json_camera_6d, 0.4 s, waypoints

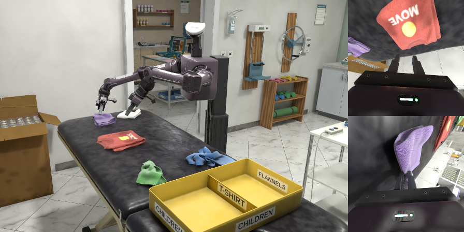R -534 -13 2264, -3 80 -59, 34 -55 -76, 8. L -274 -21 1853, -58 78 24, 3 31 -95, 34. Base. Camera 1576, 2 -95 -31
{"right": {"position": [-0.534, -0.013, 2.264], "rotation": [0.939, 0.226, 0.260, 0.343, -0.550, -0.761], "gripper": 0.008}, "left": {"position": [-0.274, -0.021, 1.853], "rotation": [0.815, 0.542, 0.205, 0.031, 0.313, -0.949], "gripper": 0.034}, "base": [0.000, 0.000, 0.000]}

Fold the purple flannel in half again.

{"right": {"position": [-0.546, -0.009, 2.286], "rotation": [0.931, 0.240, 0.273, 0.361, -0.513, -0.779], "gripper": 0.005}, "left": {"position": [-0.273, -0.021, 1.853], "rotation": [0.815, 0.542, 0.205, 0.030, 0.314, -0.949], "gripper": 0.034}, "base": [0.000, 0.000, 0.000]}
